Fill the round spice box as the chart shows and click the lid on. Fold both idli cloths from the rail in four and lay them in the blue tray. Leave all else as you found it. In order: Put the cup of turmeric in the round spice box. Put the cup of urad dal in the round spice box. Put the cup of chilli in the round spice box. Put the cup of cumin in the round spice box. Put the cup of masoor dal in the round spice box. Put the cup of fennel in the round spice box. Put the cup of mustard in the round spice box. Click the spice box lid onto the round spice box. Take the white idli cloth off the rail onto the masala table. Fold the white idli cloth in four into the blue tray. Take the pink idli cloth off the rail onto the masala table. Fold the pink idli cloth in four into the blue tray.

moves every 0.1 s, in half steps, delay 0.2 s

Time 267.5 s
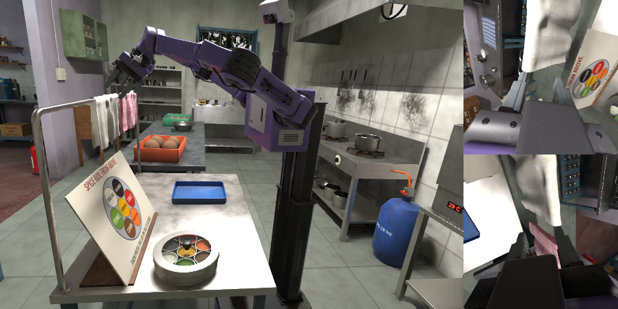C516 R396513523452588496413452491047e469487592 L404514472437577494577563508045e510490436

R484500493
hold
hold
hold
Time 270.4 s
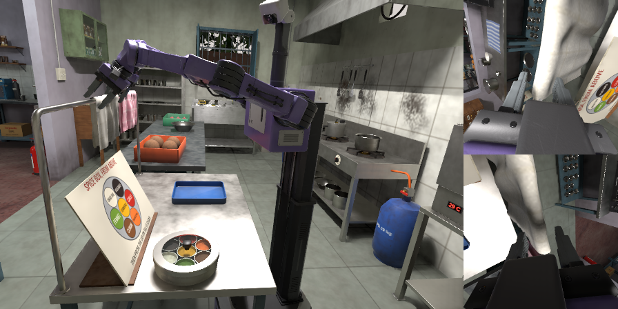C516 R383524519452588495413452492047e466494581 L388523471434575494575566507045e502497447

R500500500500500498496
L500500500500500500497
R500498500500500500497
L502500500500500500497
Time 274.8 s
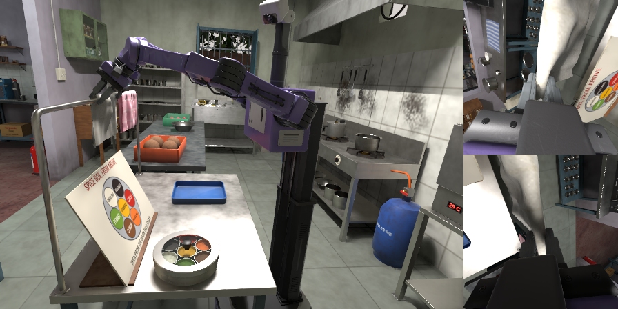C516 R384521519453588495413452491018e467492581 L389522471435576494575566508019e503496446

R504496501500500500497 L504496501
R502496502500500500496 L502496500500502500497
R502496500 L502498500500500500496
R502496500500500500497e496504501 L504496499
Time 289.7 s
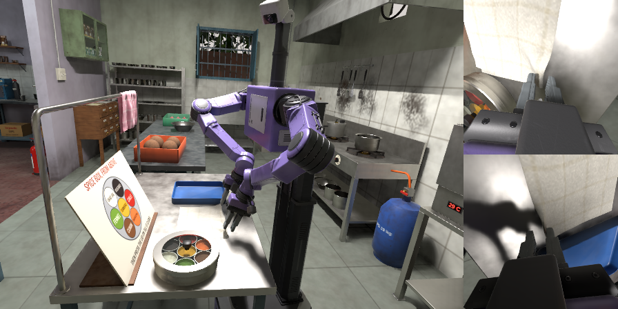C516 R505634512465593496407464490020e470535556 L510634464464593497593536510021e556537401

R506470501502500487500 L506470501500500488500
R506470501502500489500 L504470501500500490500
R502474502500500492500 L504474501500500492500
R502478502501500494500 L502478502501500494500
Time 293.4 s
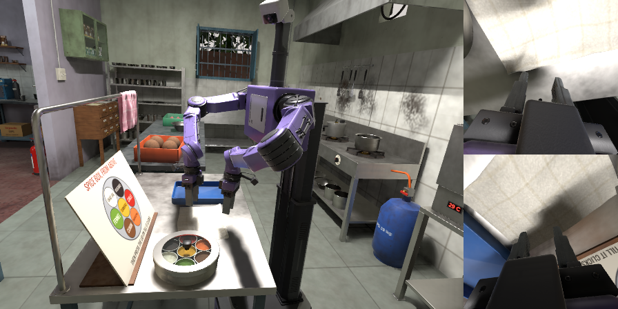C516 R470624490503600495474496403042e464533569 L508624479494600497526505597043e537539407

R488514472504464501500e520524468 L474512523506464499500
R495514476504468499500e519522472 L477514521504468499500
R498514480504472499500e519522472 L481516518504470499500
R503522483502474500500 L485522515502474500500
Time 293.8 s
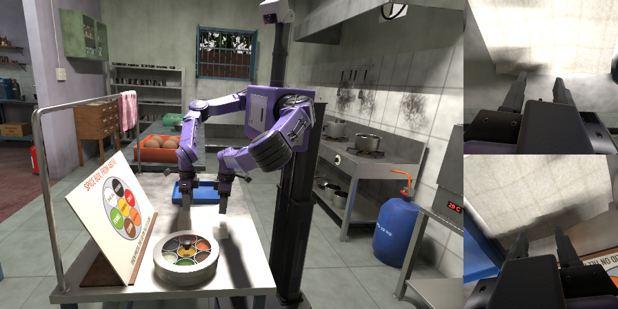C516 R468626485504600499497499400046e468537563 L503626483496600499503502600047e532541410

R506530487500478502500 L488530512502478500500
R508536490500482502500 L490534510500482500500
R509534492500486500500 L491534508500486500500
R507524495500490500500 L495524505500490500500e499518506
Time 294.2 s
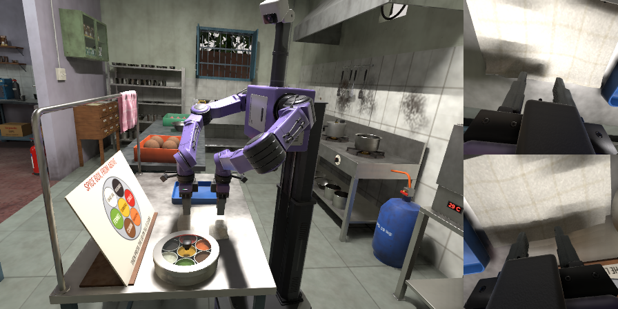C516 R468629482505600501511500401046e471541558 L501629486496600499488500599047e529543413

hold
hold
hold
R500500502
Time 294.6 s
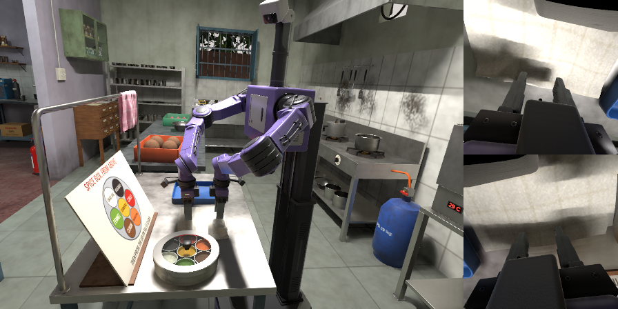C516 R469634481505600501518500402046e473544556 L499633487497600499482500598047e528546414

hold
R498502500 L500504500
R498508500 L502508500
R498514498498498500500 L502514502500498500500
R498518498 L505518503
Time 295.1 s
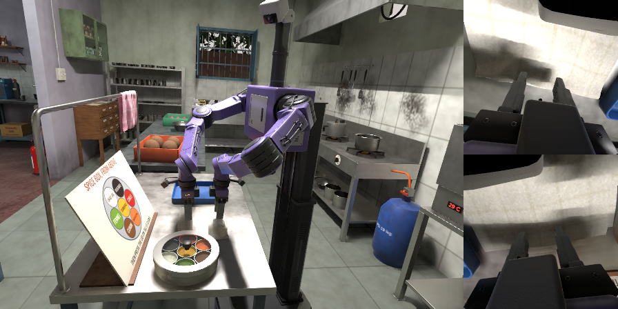C516 R469634481504600501518500402046e473544556 L499634487496600499482500598047e528546414

R498520498 L503520504500496502500
R498520498500498500500 L503520504
R500516498 L502518502
R500512498 L502514502500498500500
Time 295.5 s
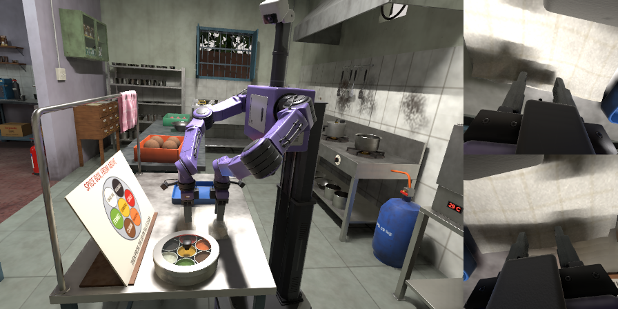C516 R468636481504600501519500402046e473545556 L500636487496600499480500598047e528548415

R500508498500498500500 L502510502
hold
hold
L500500500
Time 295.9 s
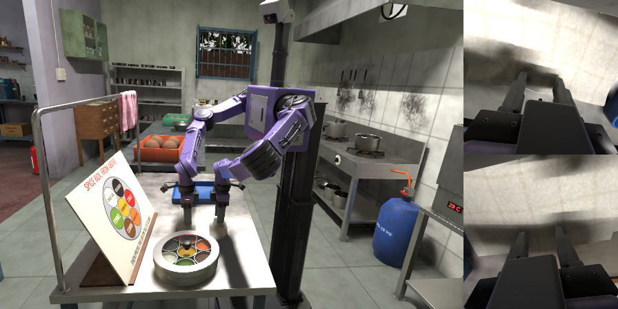C516 R468639481504600501520500402046e475546555 L500639487496600499479500598047e528549416

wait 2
R500502500 L500500500
R500504500 L500502500
R500506502 L500504500
R500506502 L500506500
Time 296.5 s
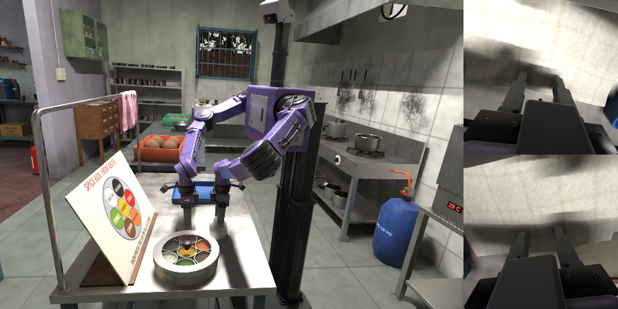C516 R468639480504600501521500402046e475547555 L500639487496600499479500598047e528549416

R500506500 L500508500
R500506500 L500508500
R502506500 L500508500
R502508500 L500506500
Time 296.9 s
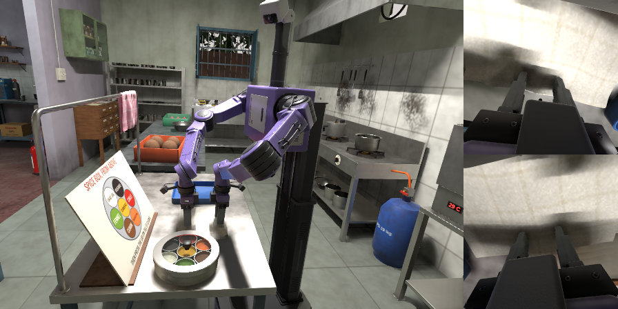C516 R468640481504600501521500402046e475547555 L500640487496600499479500598047e528549416

R500508500498500500496 L500506500500500500496
R500508500 L500508500
L500506500
hold
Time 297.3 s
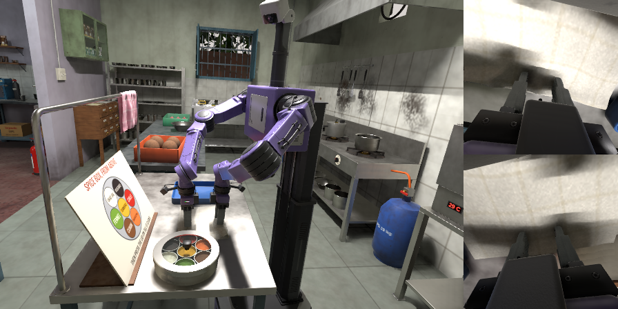C516 R468641480504600500521499402042e475548554 L500641487496600499479500598043e528550416

hold
hold
R500506502500500500496 L500504500500500500496
hold
hold
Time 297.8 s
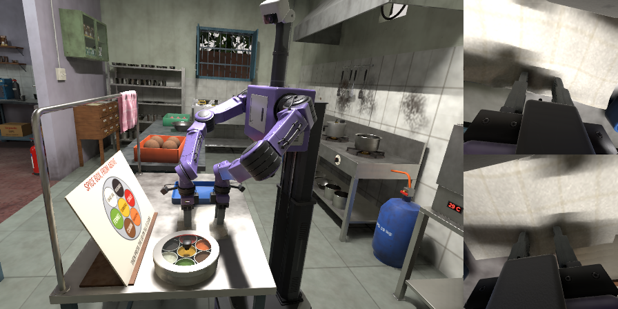C516 R468641480504600500521499402042e475548554 L500641487496600499479500598043e528550416

L500506498
R500504502502500498496 L500506498500500500496
L500504498
R500506500
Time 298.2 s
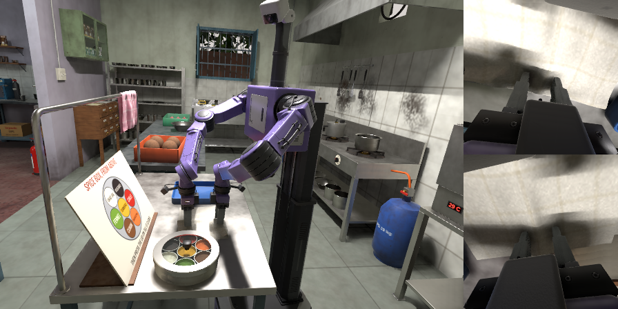C516 R468641480503600500521499402038e475547554 L500641487496600499479500598039e528550416

R500506500500500500500
R500506500500500500496 L500506498500500500496
hold
hold
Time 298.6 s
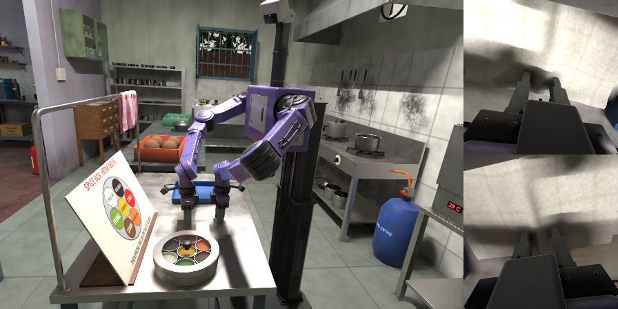C516 R468641480504600500521500402034e475548554 L500641487496600499479500598035e528550416

hold
R500504502500500500496 L500504498500500500496
hold
R500506502 L500506498500500500497
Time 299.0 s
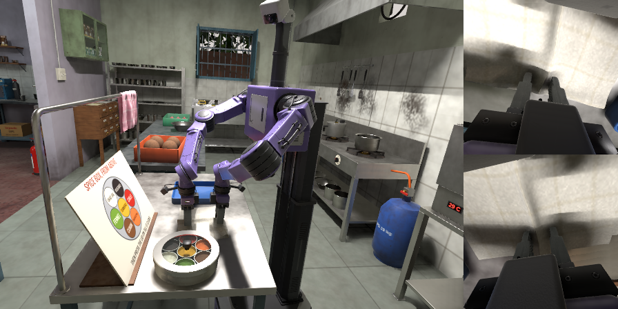C516 R468641480504600500521500402031e475548554 L500641487496600499479500598031e528550416

hold
R500506502502500500496 L500506500500500500497
L500504500
hold
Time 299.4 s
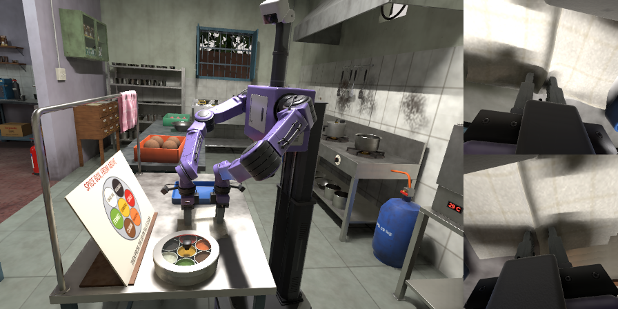C516 R468641481503600500521499402023e475547554 L500641487496600499479500598022e528549416

R500506500500500498500 L500506498
R500506500500500498496 L500506498500500500497
hold
hold
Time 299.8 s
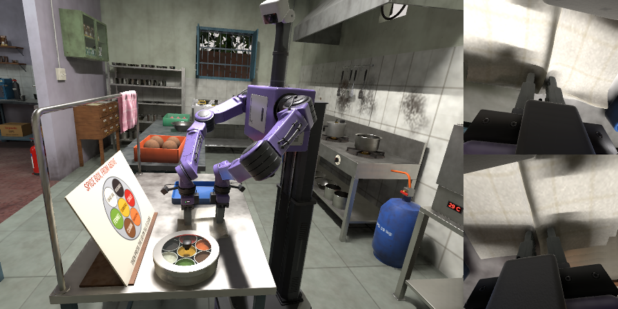C516 R468641480503600500521500402019e475547554 L500641487496600499479500598020e527549416

L500504498
R498504502500500500496 L500504498500500500496
L500506498
R498506502 L500506500500500500497
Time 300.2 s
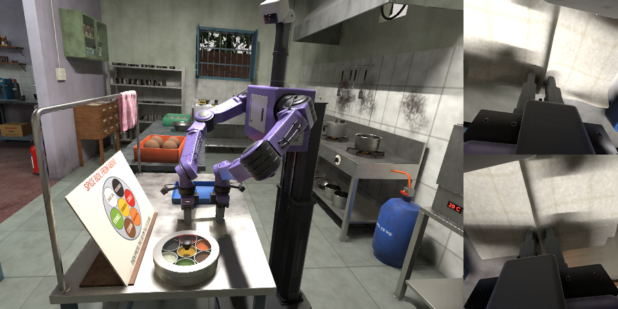C516 R468641480504600500520499402015e475547554 L500641487496600499479500598016e528549416

hold
R500506500502500500496 L500506500500500500497
hold
R500506500
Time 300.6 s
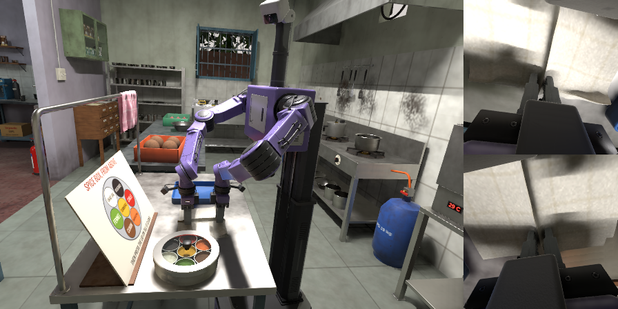C516 R468641481503600500520499402012e475547554 L500641487496600499479500598011e527549416

L500504498
R500506500500500498497 L500504498500498500497
hold
R500504500 L500506500500500500503
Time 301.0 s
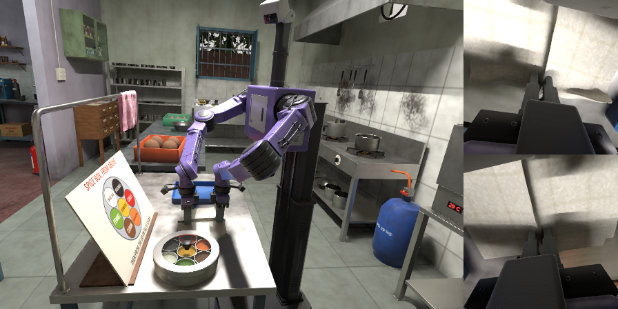C516 R468641481503600501520500402008e475547554 L500641487496600499480500598006e527549416

R500504500500500500500
R500506500500500500497 L500506500500500500497
hold
R498506500500500500503 L500506498500500500505
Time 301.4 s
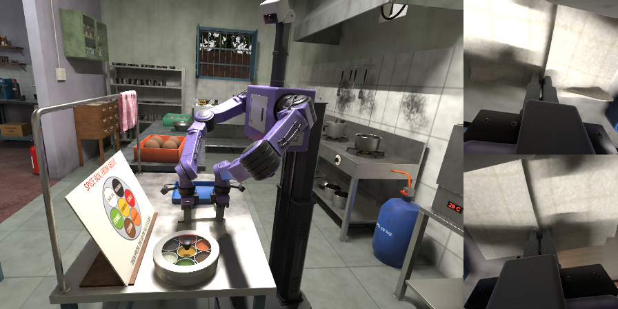C516 R468641481504600500520500402004e475547554 L500641487496600499479500598008e527549416

hold
L500506498500500500495
hold
hold
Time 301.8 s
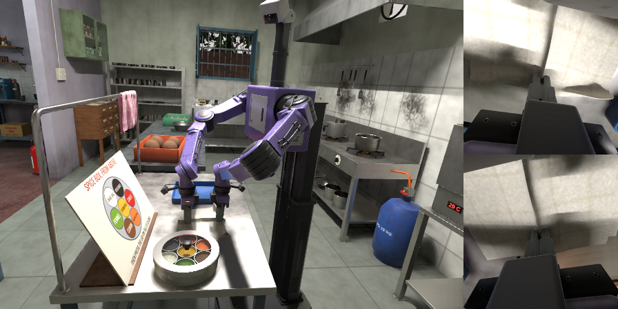C516 R468641480503600500520499402005e475547554 L500641487496600499479500598003e527549416

hold
hold
hold
hold
hold
hold
hold
hold
hold
hold
hold
hold
hold
hold
hold
hold
hold
L500508498
hold
L500506498
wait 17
L500508498
hold
L500506498
hold
hold
hold
hold
hold
hold
hold
hold
hold
hold
hold
hold
hold
R498504500500500500497 L500506498500500500504
hold
hold
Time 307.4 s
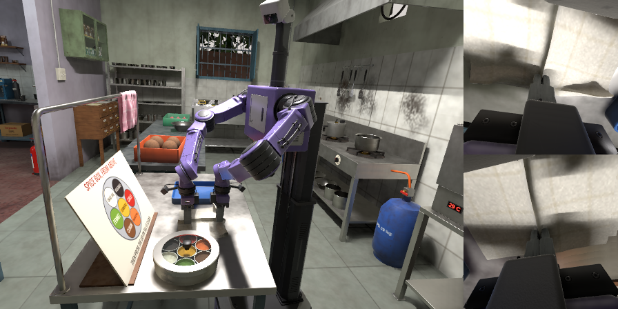C516 R468641480503600500520499402003e475547554 L500641487496600499479500598002e527549416

hold
R500502502 L500504498
R500500502502500500504 L500502498
R500496500 L500498498
R498490500 L500492498
R498486500 L500486500
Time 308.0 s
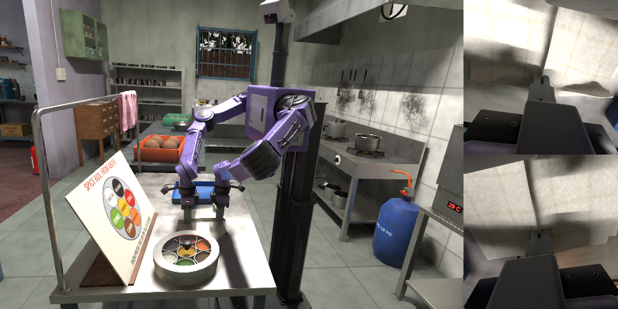C516 R468641481503600500520499402003e475547554 L500641487496600499479500598002e527549416

R500482500 L500482500
R500478502 L500480502
R500476502 L500476500
R500474500 L500474500
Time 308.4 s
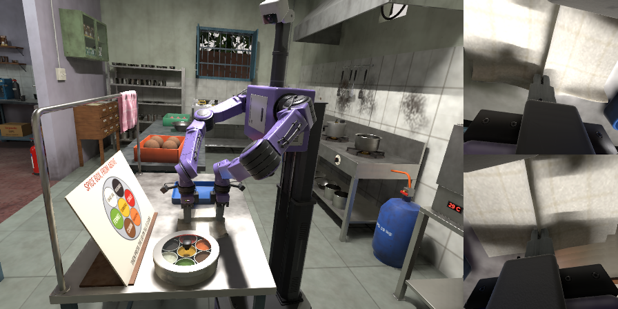C516 R468639481504600501520500402003e475546555 L500639487496600499479500598002e527548416

R500472500 L500472500
R500472500 L500472502
R500472500 L500472500
R500474500 L500476500
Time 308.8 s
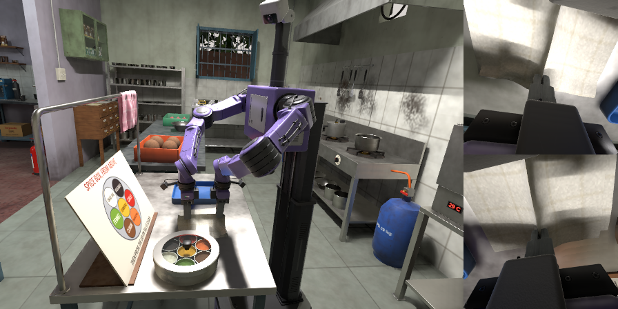C516 R468635481504600501520500402003e473543555 L500635487496600499479500598002e527546415

R500480500 L500480500
L500488500
R500494500
hold
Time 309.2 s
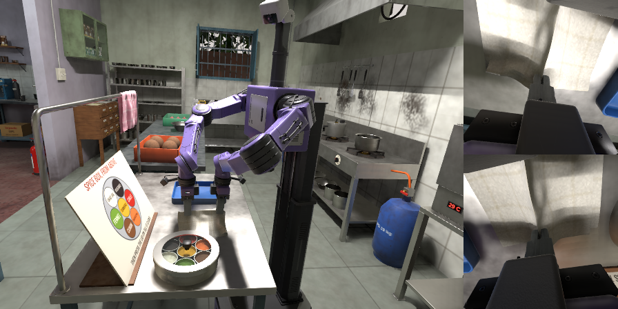C516 R468631481504600501520500402003e472540556 L500632487496600499479500598002e527544414

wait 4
L500500502
Le504508501
hold
hold
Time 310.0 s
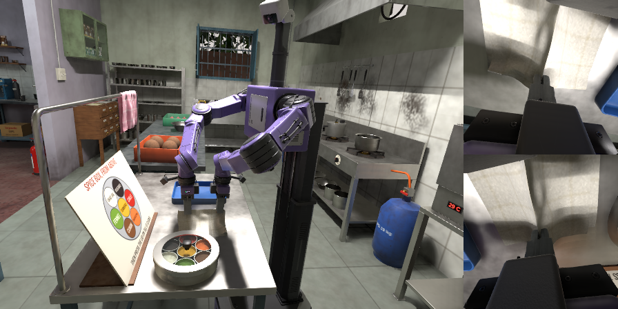C516 R468630480504600501520500402003e471540556 L500630487496600499479500598002e527544414

hold
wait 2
R500490502e496498509 L502490500
R500476502e492490512 L502478500
R500456500e488480512 L502458500
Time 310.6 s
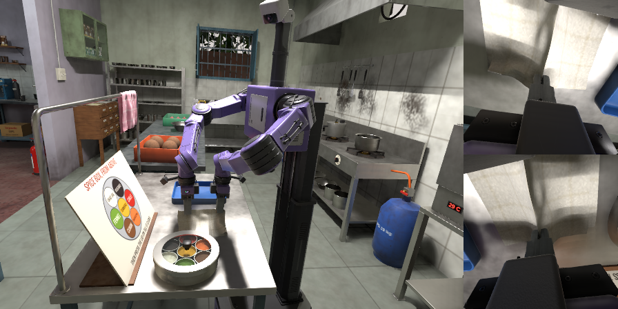C516 R468630480504600501520500402003e472540556 L500630487496600499479500598002e528544414

R498440500500498498500 L502442502
R498428502 L500428502
R497422505 L501420504
R497418507 L499416506
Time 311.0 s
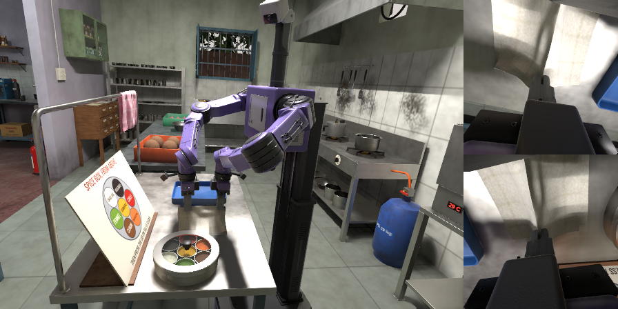C516 R468625481504600500520500402003e470538558 L500625487496600499479500598002e528542413

R496418511e483452519 L498416511e490460500
R496422513e486456521 L496424513
R494432513e488466521 L496432513
R494444511 L496446513
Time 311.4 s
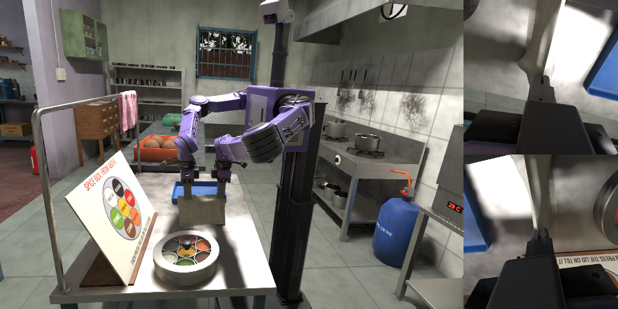C516 R468613481504600500521499402003e467530561 L500613488495600500479500598002e527535411

R496458511 L496458509
R497474507 L499474506
R499486504
L500496502
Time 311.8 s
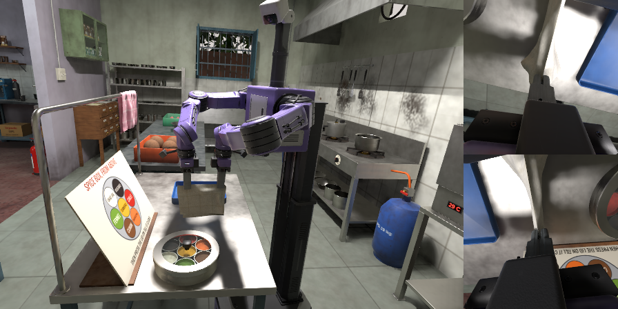C516 R467604483504600500521499402003e465525564 L500604490496600499479500598002e526531412

hold
hold
hold
hold
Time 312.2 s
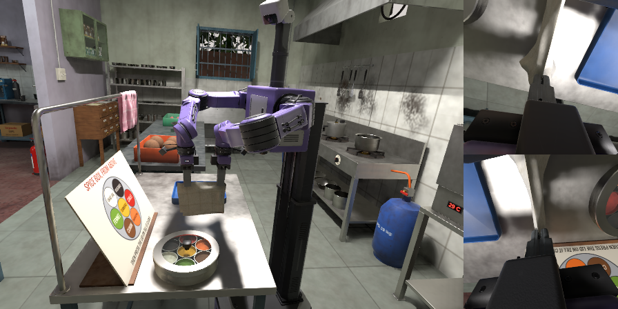C516 R467601484505600500521499402003e465523564 L499601490496600499479500598002e525530412

hold
hold
hold
hold
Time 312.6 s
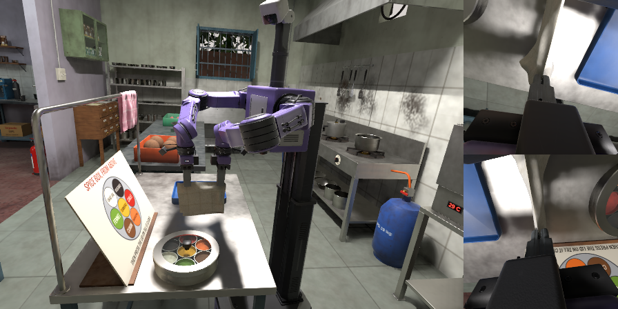C516 R467601484505600500521499402003e465523564 L499601490496600499479500598002e525530412

hold
hold
hold
hold
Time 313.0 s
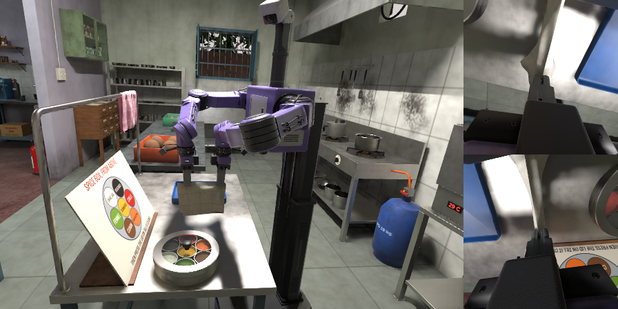C516 R467601484505600500521499402003e465523564 L499601490496600499479500598002e525530412

hold
hold
hold
hold
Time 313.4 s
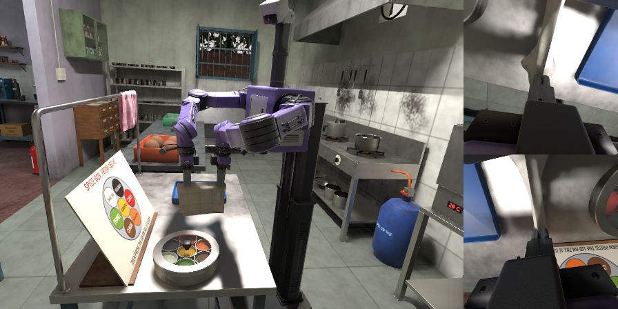C516 R467601484505600500521499402003e465523564 L499601490496600499479500598002e525530412

hold
hold
hold
hold
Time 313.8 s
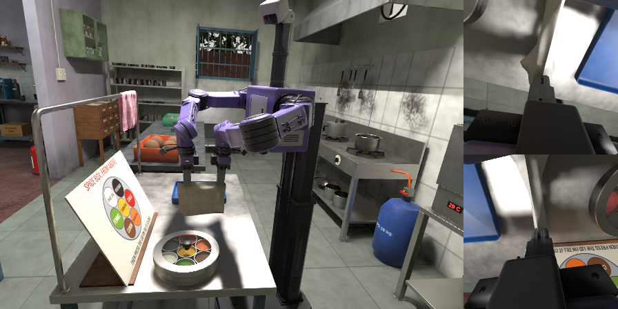C516 R467601484505600500521499402003e465523564 L499601490496600499479500598002e525530412

hold
hold
B500500491
B500500474
R498500502 B500500454
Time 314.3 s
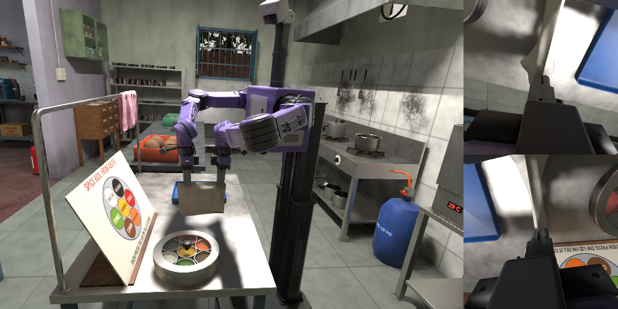C516 R467601484505600500521499402003e465523564 L499601490496600499479500598002e525530412

L499500504 B500500440
R497500507500502500500 B500500433
L499500504 B500500432
B500500438
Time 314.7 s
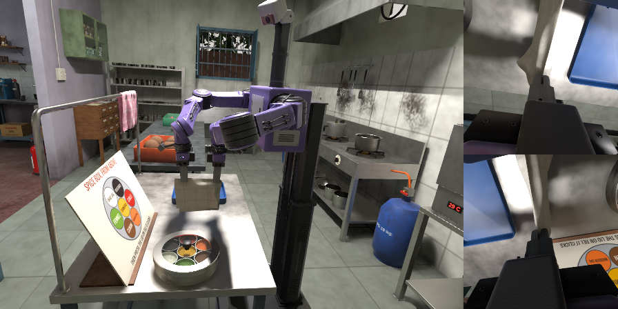C516 R461601497505600500508500400003e469523575 L494601499496600500492500600002e512530417

B500500450
B500500467
B500500485
R501500496 L501500496
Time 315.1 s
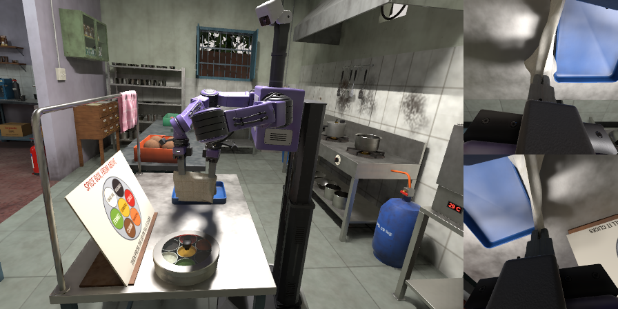C516 R456601515505600499491500400003e477523592 L489602512496600500509500600002e492530429

hold
hold
hold
hold
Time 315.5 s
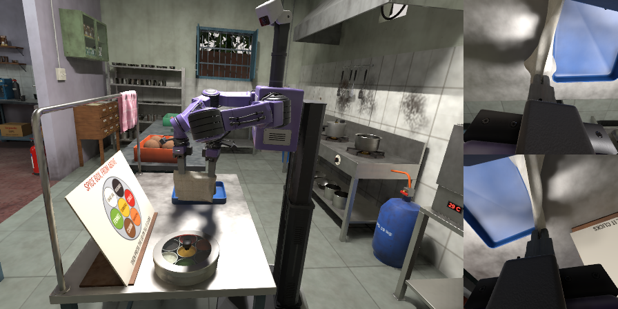C516 R456601516504600499490500401003e479523594 L489602513496600501510500599002e489530430

hold
hold
hold
hold
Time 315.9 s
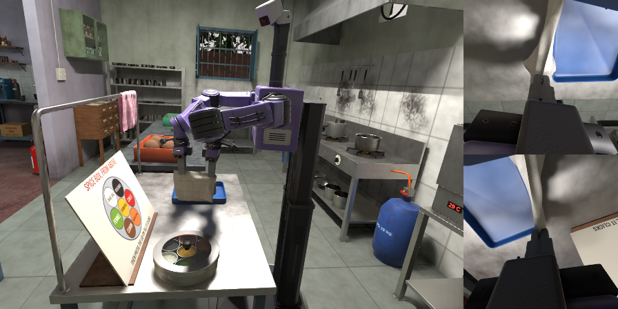C516 R456601516504600499490500401003e478523593 L489602513496600500510500600002e489530430

hold
hold
hold
hold
